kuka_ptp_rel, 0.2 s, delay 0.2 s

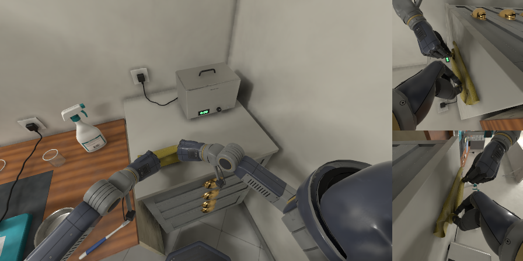R joints 87 32 -110 112 39 -38 -72, 484 -117 933, 78 -8 -62, 14 99 4, 0, tips 15 39 123, 16 54 124, 6 45 63, -10 43 56, -22 42 51. L joints 62 38 -107 110 21 -35 -45, 478 30 932, 78 0 -63, -4 100 -4, 0, tips 13 -39 124, 16 -53 125, 7 -45 63, -10 -43 56, -22 -42 51. Torso joints 637. Base. Head -20 49. Camera 105 -27 1495, 62 -22 -75, -34 -94 0

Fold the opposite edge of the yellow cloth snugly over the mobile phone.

R: PTP_REL {A1 0.63, A2 0.72, A3 -0.04, A4 0.93, A5 0.96, A6 -1.49, A7 0.52}
R: GRIP(29.3)
R: SET_thumb({thumb_x 0.2, thumb_y -13.1, thumb_z 0.8})
R: SET_index({index_x 0.0, index_y 14.1, index_z 0.6})
R: SET_middle({middle_x 0.1, middle_y -0.4, middle_z 2.9})
R: SET_ring({ring_x 0.1, ring_y -2.0, ring_z 5.0})
L: PTP_REL {A1 0.74, A2 1.27, A3 -0.57, A4 1.06, A5 1.83, A6 -0.84, A7 0.38}
L: GRIP(29.0)
L: SET_thumb({thumb_x -0.2, thumb_y 14.8, thumb_z 0.2})
L: SET_index({index_x -0.7, index_y -16.1, index_z -0.7})
L: SET_middle({middle_x -1.0, middle_y 0.3, middle_z 6.0})
L: SET_ring({ring_x 0.1, ring_y 2.0, ring_z 4.9})
L: SET_little({little_x 0.5, little_y 1.9, little_z 4.3})
